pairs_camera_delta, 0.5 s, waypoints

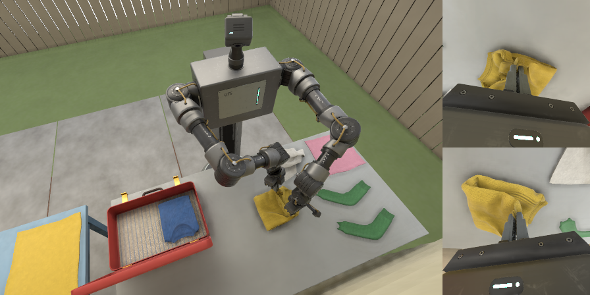R 282 209 1120, 24 71 66, 69 -60 41, 4. L 345 308 1050, 6 60 80, -85 45 -28, 3. Base. Camera 1146, -3 -57 -82

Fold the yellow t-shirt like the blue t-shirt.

R: position x=-3 y=+2 z=-1 rotation rx=+0.0 ry=+0.0 rz=-0.2 grip=-2 | L: position x=-3 y=+1 z=-1 rotation rx=+0.1 ry=+0.5 rz=+0.3 grip=-2 | base forward=+0 left=+0 turn_left=+0.0
